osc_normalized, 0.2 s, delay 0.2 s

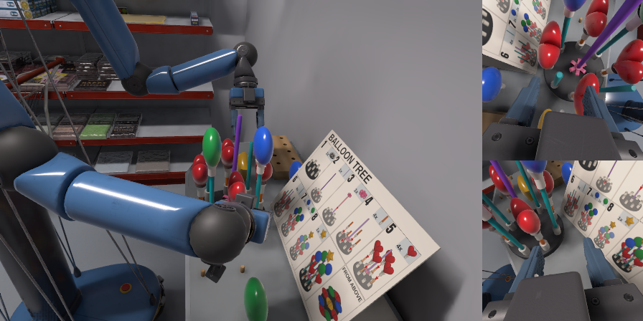R 611 -103 209, 13 83 -55, 99 -15 0, 58. L 553 193 242, 18 -56 -81, -94 -33 1, 63. Base. Camera 644 -562 622, -12 84 -53, 98 17 6

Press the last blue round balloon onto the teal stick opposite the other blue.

[0.000, 0.000, 0.000, 0.000, 0.000, 0.000, -0.23, 0.201, 0.011, -0.183, -0.066, -0.016, -0.007, -0.33, 0.000, 0.000, 0.000]
